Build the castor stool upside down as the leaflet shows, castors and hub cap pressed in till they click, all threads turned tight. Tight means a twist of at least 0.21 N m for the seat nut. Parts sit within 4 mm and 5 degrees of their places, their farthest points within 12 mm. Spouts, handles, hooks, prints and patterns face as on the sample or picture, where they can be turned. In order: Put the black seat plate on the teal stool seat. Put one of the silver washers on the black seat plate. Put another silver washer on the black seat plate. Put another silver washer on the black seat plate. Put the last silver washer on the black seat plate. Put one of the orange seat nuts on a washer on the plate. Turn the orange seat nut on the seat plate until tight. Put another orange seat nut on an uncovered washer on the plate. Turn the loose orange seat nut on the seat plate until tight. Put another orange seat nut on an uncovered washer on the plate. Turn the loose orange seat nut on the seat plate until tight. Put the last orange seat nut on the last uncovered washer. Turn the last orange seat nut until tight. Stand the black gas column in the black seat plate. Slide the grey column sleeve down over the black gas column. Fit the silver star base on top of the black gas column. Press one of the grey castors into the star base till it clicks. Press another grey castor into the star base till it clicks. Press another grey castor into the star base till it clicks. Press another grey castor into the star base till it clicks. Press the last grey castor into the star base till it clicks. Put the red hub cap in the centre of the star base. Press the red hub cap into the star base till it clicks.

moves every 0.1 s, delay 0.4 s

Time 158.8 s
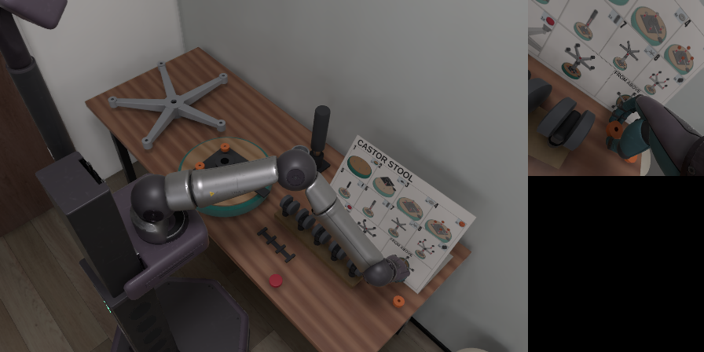C551 R597814408500600500574500567024t515527624i524564626m506567625r490541558l479540552e523704421

R498492500r500501499l500501499
R498483501
R495469504500499500500
R492458508500498500500
R484449516501497500500
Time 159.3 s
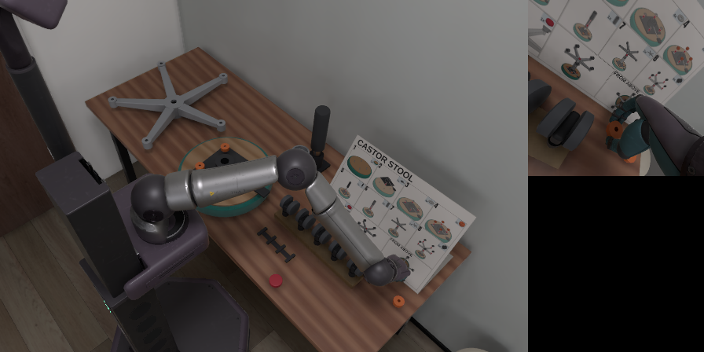C551 R597813408500600500574500567024t515526624i524564625m506567625r490542557l478541551e523703422

R475445525500495500500e477449518
R465447534500492500500
R459453542500488500500
R454461547500484500500
R451468550500480501500
